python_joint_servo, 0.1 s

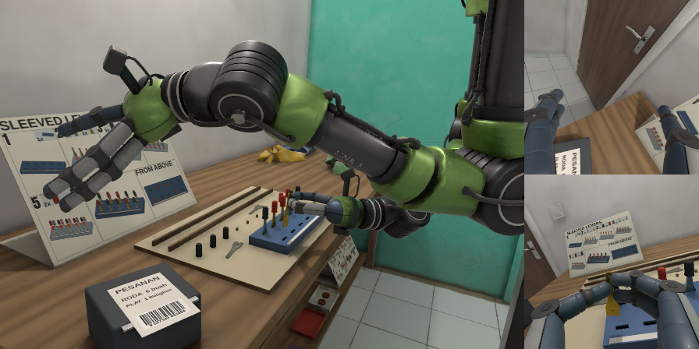R joints -69 -18 90 -132 -36 -127, 385 84 112, 100 6 -1, 6 -98 -20, 0, tips 0 -9 129, 12 7 130, -12 8 130. L joints 36 -12 128 45 -48 85, 509 474 261, 65 57 -50, 75 -58 32, 126, tips 0 75 145, 12 -74 147, -12 -74 147. Torso joints 647. Base. Camera 109 739 364, 44 -86 -27, -88 -47 4
right.servo_j([-1.203, -0.306, 1.567, -2.297, -0.624, -2.215])
right.gripper.move(0.000)
right.move_thumb(0.000, -0.009, 0.129)
right.move_index(0.012, 0.007, 0.130)
right.move_middle(-0.012, 0.008, 0.130)
left.servo_j([0.632, -0.208, 2.233, 0.794, -0.840, 1.480])
left.gripper.move(0.126)
left.move_thumb(0.000, 0.075, 0.145)
left.move_index(0.012, -0.074, 0.147)
left.move_middle(-0.012, -0.074, 0.147)
torso.move(0.647)
base.move(0.000, 0.000, 0.000)

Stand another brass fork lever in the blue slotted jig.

right.servo_j([-1.185, -0.296, 1.520, -2.349, -0.615, -2.189])
right.move_thumb(0.000, -0.004, 0.126)
right.move_index(0.012, 0.004, 0.128)
right.move_middle(-0.012, 0.005, 0.128)
